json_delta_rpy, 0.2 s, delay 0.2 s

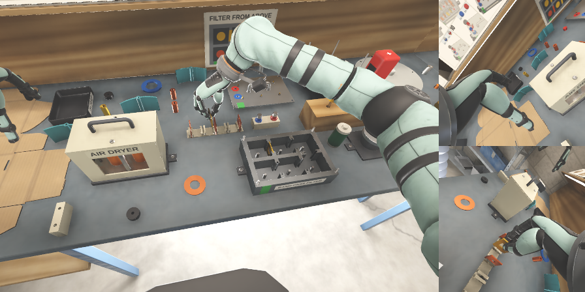R 538 -71 946, 0 -4 -100, 0 100 -4, 0, tips 13 33 104, 20 44 106, 5 45 105. L 459 261 1075, 0 0 -100, -100 1 0, 81, tips 13 10 103, 18 -89 104, 3 -90 105. Base. Head -10 46. Camera 143 -13 1349, 58 -13 -81, -18 -98 3

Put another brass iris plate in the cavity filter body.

{"right": {"position": {"x": -28.4, "y": -36.3, "z": 6.0}, "rotation": {"roll": -2.5, "pitch": 0.4, "yaw": 0.8}}, "left": {"position": {"x": -0.2, "y": -0.5, "z": 0.2}}}
